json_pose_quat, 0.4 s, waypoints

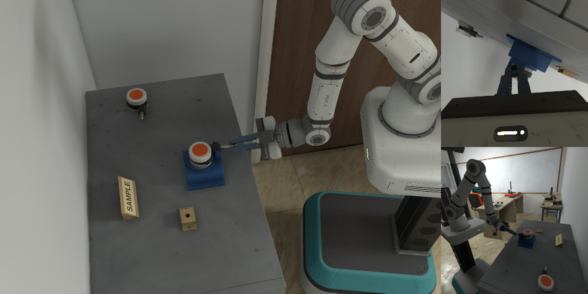R 552 169 64, 95 10 -29, -24 83 -50, 9. Base. Camera 509 1001 1094, 6 -62 -78, -100 -9 0
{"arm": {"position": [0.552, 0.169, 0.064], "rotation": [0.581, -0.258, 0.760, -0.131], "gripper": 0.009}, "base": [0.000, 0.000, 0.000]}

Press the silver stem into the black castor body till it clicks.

{"arm": {"position": [0.569, 0.173, 0.064], "gripper": 0.000}}
